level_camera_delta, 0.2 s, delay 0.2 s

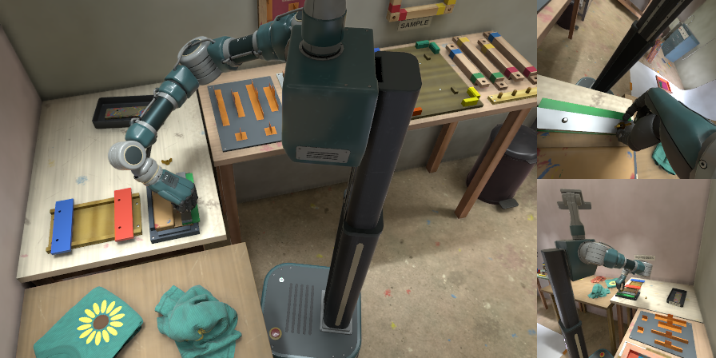R -240 938 687, 0 100 -1, 99 0 -17, 9, tips 15 30 124, 15 63 126, 6 44 74, -10 40 66, -21 39 59. Base. Camera 1005, -1 77 64, 100 1 0

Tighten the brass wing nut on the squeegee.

R500503501500562499491t501511497i501489497m500500499r500500499l500500499 B500500500
